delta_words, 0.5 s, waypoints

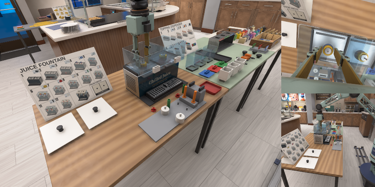R -11 353 774, 0 100 0, 75 0 66, 57. Base. Camera 558, -4 61 79, 100 6 0

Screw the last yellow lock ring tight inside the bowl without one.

R right 0 ccw 47
